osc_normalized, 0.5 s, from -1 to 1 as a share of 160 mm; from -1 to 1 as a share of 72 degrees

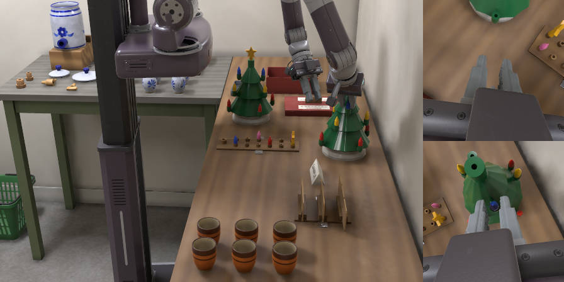R 543 -128 185, 25 54 -80, 91 -41 1, 20. L 485 97 116, 21 -60 -77, -94 -33 0, 20. Base. Camera 152 -1692 805, 0 91 -42, 100 -1 -3

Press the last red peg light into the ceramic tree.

[-0.290, -0.210, 0.198, 0.014, -0.002, -0.150, 0.58, -0.364, -0.522, -0.109, 0.043, 0.004, -0.233, 0.48, 0.000, 0.000, 0.000]
